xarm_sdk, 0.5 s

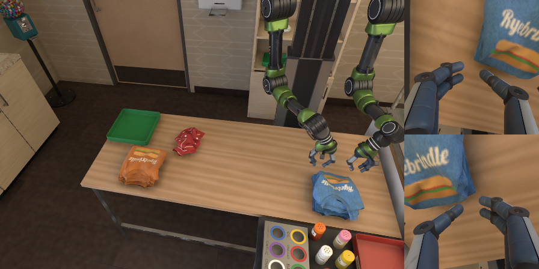R 474 64 119, 8 0 -100, -22 -98 -1, 26, tips 0 -22 145, 12 20 146, -12 20 147. L 475 230 119, 8 0 -100, 20 -98 2, 26, tips 0 22 146, 12 -21 147, -12 -21 147. Base. Camera 1345 -262 1190, -66 -18 -73, -21 98 -6
right.set_servo_cartesian([474.0, 63.6, 118.7, -179.2, -4.3, -12.5])
right.set_gripper_position(174)
right.move_thumb(0.0, -22.4, 145.5)
right.move_index(11.5, 20.4, 146.4)
right.move_middle(-11.5, 20.4, 146.7)
left.set_servo_cartesian([475.3, 230.0, 119.2, 179.0, -4.3, 11.5])
left.set_gripper_position(172)
left.move_thumb(0.0, 21.8, 146.0)
left.move_index(11.5, -20.8, 146.9)
left.move_middle(-11.5, -20.8, 146.9)
base.move(0.0, 0.0, 0.0)

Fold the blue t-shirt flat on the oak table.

right.set_servo_cartesian([478.4, 57.4, 156.6, -178.0, -10.7, -11.7])
right.set_gripper_position(177)
right.move_thumb(0.0, -22.3, 145.5)
right.move_index(11.5, 20.5, 146.4)
right.move_middle(-11.5, 20.7, 146.7)
left.set_servo_cartesian([479.0, 229.8, 156.8, 178.0, -10.8, 10.6])
left.set_gripper_position(171)
left.move_index(11.5, -20.9, 146.8)
left.move_middle(-11.5, -20.4, 146.8)
base.move(0.0, 0.2, 0.0)
